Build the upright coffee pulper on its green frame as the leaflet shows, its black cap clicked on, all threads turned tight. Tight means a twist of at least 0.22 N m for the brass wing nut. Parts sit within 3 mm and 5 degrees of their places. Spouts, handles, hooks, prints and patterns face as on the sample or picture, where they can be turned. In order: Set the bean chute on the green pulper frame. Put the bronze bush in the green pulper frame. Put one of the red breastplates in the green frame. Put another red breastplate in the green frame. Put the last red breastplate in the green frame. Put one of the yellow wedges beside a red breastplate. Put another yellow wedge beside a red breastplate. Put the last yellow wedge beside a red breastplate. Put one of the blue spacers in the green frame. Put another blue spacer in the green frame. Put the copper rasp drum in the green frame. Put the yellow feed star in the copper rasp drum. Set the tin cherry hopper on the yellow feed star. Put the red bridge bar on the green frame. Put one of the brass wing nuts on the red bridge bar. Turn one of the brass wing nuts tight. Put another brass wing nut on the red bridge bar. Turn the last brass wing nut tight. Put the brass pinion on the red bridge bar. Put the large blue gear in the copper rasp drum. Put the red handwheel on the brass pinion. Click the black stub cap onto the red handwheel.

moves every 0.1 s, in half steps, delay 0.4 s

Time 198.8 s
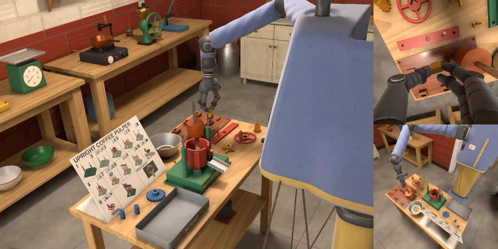C528 R520731720499600500420499440013t500482676i515521678m485513677e616595706

R472468391e468494499
R464470394496500500500e455492498
R454470397496500500500e443490496
R448472400496500500500e431490493
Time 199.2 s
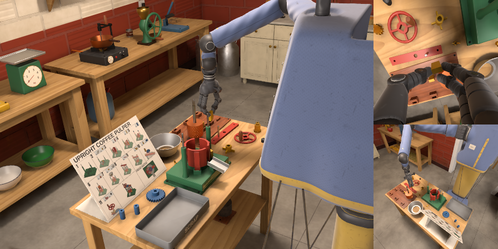C528 R519726697499600498419498441013t500482676i515521678m485513677e618593706

R439468405e427488492
R436474408497502501500e422492489
R432474411e419494486
R428474411497500503500e411490478
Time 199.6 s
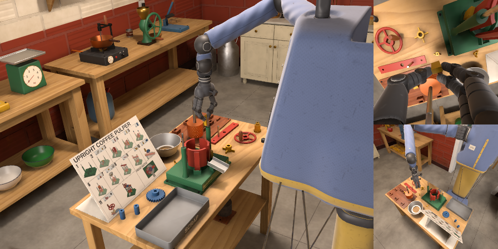C528 R512720675498600497419496441013t500482676i515521678m485513677e609591706

R432490411e412500476
R439494414e420506478
R457514424e434516482
R477532438499500502500e452526485
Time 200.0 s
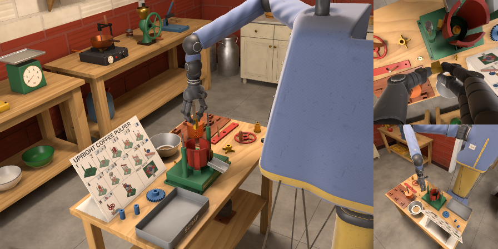C528 R498714657497600496419495442013t500482676i515521678m485513677e591587703

R495538463e478526495
R504532482
R505520493
R502508496
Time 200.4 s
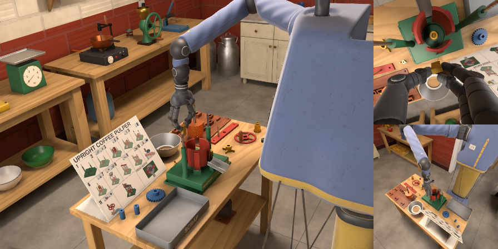C528 R485715640497600495419494442013t500482676i515521678m485513677e572588698

hold
hold
hold
Rt500504499i500490497
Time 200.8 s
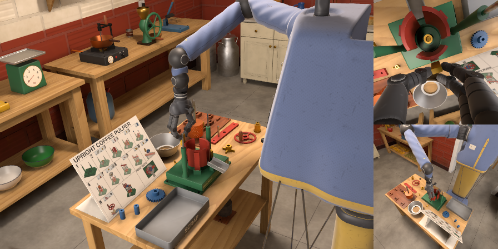C528 R484722635496600494419493442013t500482676i515521678m485513677e568592697

hold
hold
R502498496
hold
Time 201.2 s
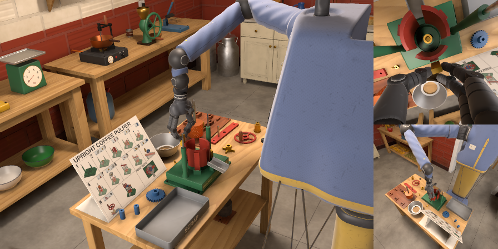C528 R484722635496600494419493442013t500482676i515521678m485513677e568593697

hold
R503496499
hold
hold
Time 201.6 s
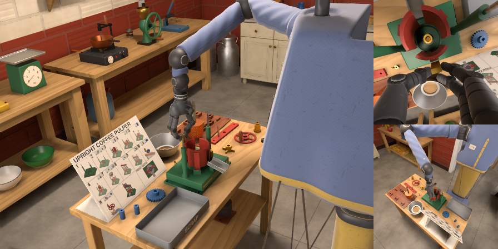C528 R484722635496600494419493442014t500481677i515520678m485513677e568593697

R500498496
R500500496
hold
hold
hold
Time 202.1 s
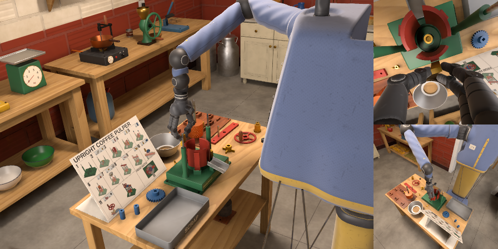C528 R485722635496600494419493442014t500481677i515520678m485513677e569593697

R502506496
R502516495501500498500
R502530495503502497500
R502538495503502497500
R502542495503500497500
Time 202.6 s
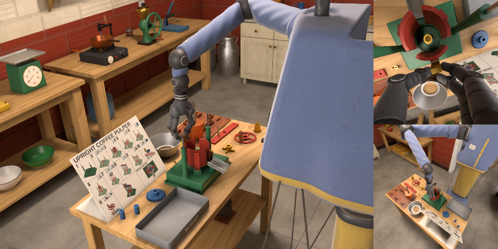C528 R484723635496600494419493442014t500481677i515520678m485513677e568593697

R502540495e484520493
R502532495503500499500
R503522499
R501514498
